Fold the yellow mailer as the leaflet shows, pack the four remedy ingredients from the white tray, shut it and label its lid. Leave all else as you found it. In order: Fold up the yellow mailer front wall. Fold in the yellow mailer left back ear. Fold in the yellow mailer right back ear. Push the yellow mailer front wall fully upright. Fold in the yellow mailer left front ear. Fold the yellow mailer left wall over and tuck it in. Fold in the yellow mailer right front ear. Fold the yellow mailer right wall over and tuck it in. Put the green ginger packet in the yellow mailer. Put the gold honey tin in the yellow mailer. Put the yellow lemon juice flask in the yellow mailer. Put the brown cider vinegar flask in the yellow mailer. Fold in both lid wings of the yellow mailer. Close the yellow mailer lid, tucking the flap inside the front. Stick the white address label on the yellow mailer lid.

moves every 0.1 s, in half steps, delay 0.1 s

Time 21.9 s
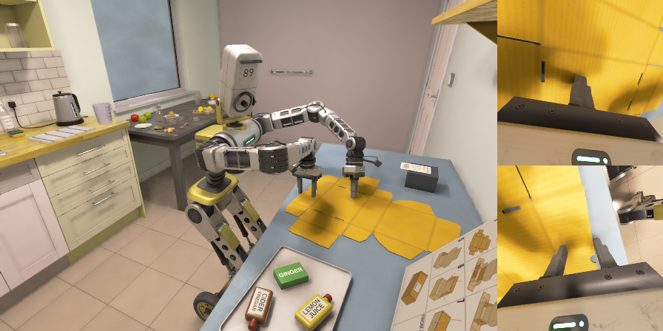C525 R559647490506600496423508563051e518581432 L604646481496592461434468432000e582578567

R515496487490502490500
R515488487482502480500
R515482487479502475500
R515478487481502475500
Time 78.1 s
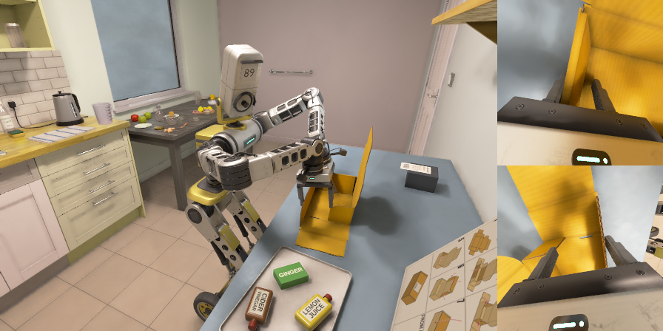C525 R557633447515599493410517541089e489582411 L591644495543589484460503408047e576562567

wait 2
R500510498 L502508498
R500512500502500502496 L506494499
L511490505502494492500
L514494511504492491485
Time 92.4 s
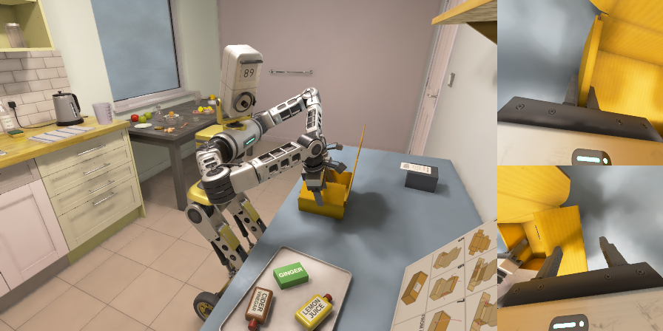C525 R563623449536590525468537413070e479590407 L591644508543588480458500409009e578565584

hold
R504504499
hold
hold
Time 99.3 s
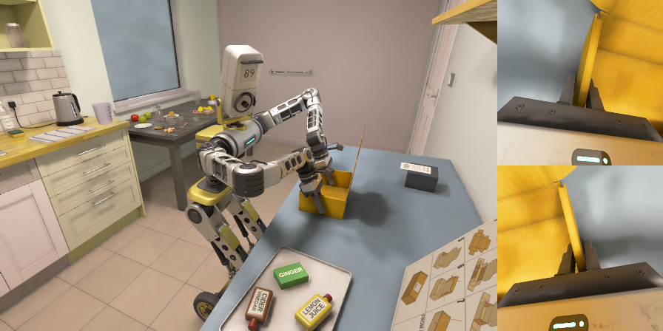C525 R566643454537589473454492411018e498589414 L591644508541589480457499410020e578565584

R500514498
R500522498498502502500
R500530500
R500534500
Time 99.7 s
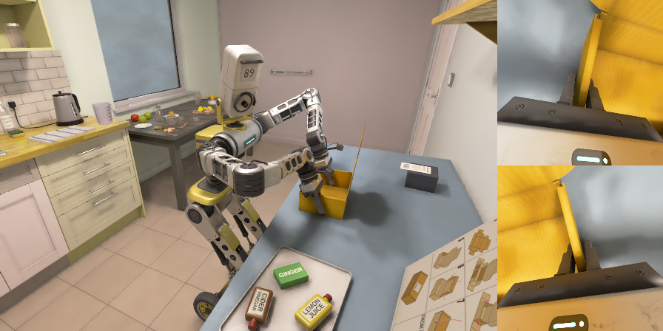C525 R566644453537589472454492412018e498589415 L591644508541589480457499410020e578565584

R500536498
hold
R502534498
R502532498
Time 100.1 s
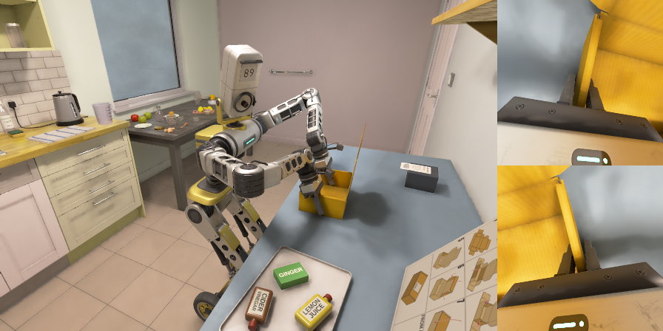C525 R566644454536589473454492412018e498590415 L591644508541589480457499410020e578565584

hold
R503530497
R503518497
R503506497495500497497
R503502497
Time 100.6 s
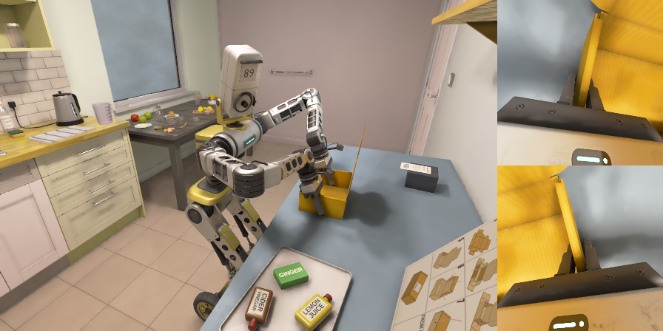C525 R565644454535590473454492412018e498589415 L591644508540589480457499410020e578565584

R503502497495500497497
hold
R503506497
R503514497
R503524497
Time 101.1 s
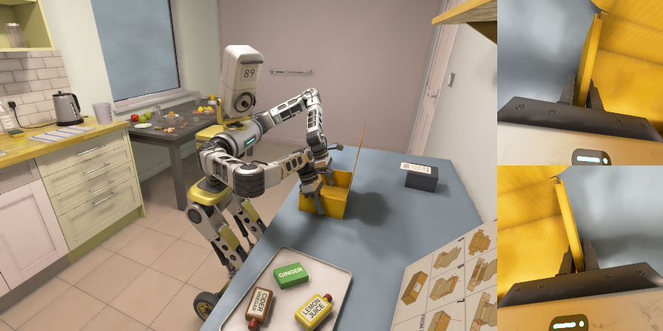C525 R565644453535590473454492412015e498589415 L591644508541589480457499410020e578565584

R503530497
R503534497
hold
R503536497
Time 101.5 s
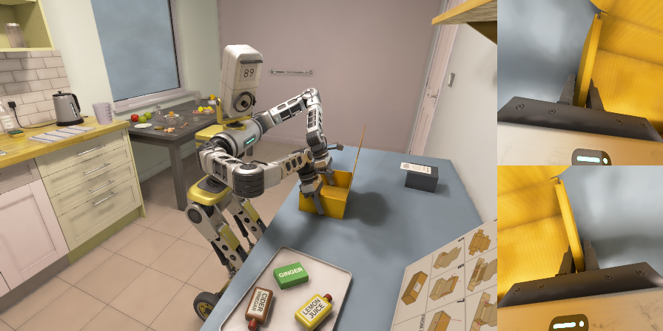C525 R565644453536590473454492412015e498590415 L591644508541589480457499410020e578565584

hold
hold
hold
R503538497
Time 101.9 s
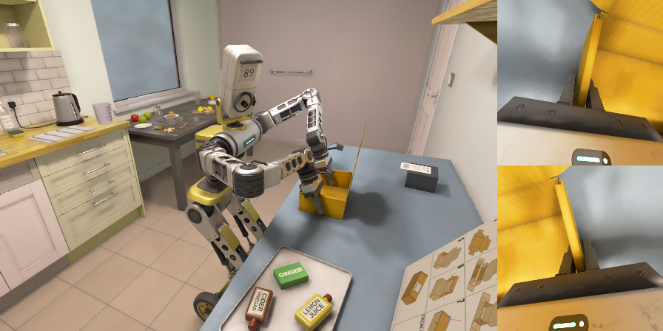C525 R565644453536589473454492412015e498590415 L591644508541589480457499410020e578565584

R503542497
R503546497
R503548497
hold
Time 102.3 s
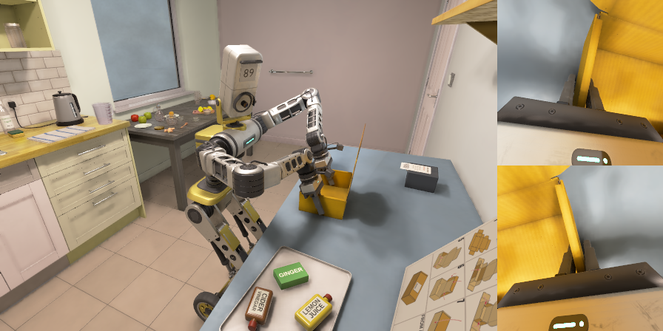C525 R566644453536589473454492412016e498590414 L591644508541589480457499410020e578565584

R503548497
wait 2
R504538499505496495506 L502520498
R504530501512490490500 L502528498502498498500
R504526499508492490500 L504528501
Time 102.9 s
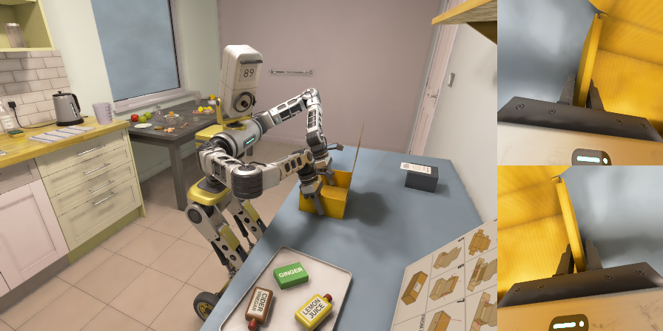C525 R566645455539590480456499410021e496591413 L591644508541589480457500410020e578565583

R501522494501498494514 L504524501500498498515
R500504492500498500500 L506504501502498500500
R498478491501498504500 L504478501503498505500
R497446493505500513500 L502444498507500514500
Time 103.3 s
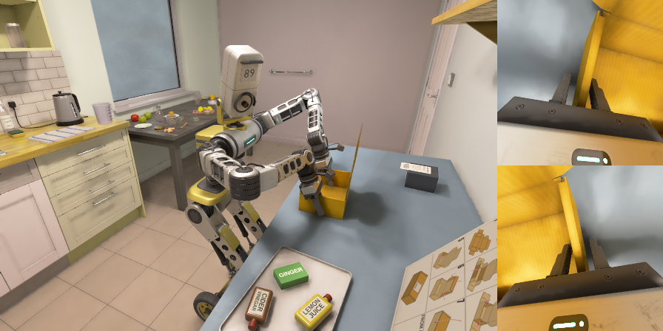C525 R566642454535592483457499410035e495590413 L591642508536592483458500409035e578565584

R494420501512500521500 L495420503511500523500
R489410495511502517500e496452507 L490410508512500527500e484470507
R484416478506506508500 L491410512511500525500e484472509
R471446448503516503500 L492420535508500518500
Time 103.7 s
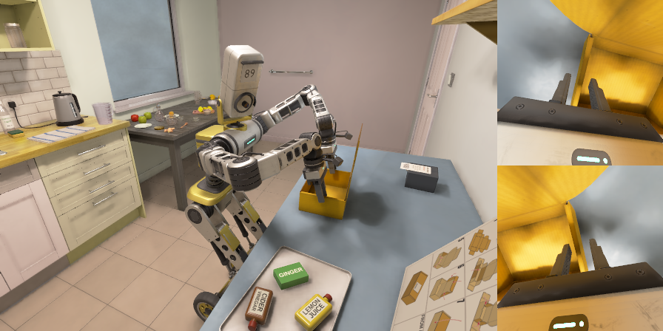C525 R563625452526596488455501411035e493581414 L590625510520598491458500409035e575559586

R456480420505524503500 L494436562506500512500
R451498409505528503500 L496452581503500507500
R449502407505530503540 L497460587
R449506409505530503540 L498462590502500502500e474506580
